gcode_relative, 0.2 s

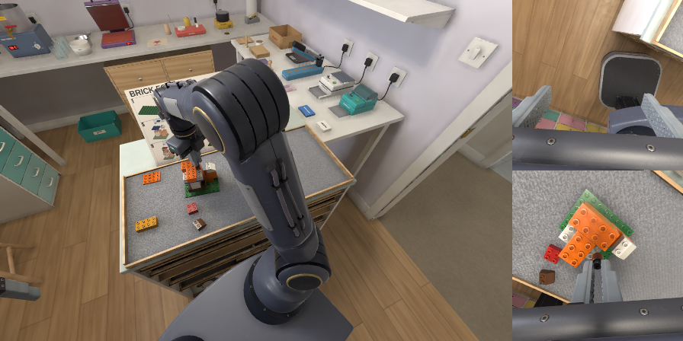R 480 -178 161, 0 -1 -100, 31 -95 0, 8. L 328 291 234, 0 0 -100, 0 -100 0, 110. Base. Head -40 52. Camera 29 -48 660, 47 -40 -79, -65 -76 0

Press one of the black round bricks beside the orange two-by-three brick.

T1 G91 G1 X-0.4 Y0.2 Z-17.3 A0.0 B0.0 C0.0 S5.8
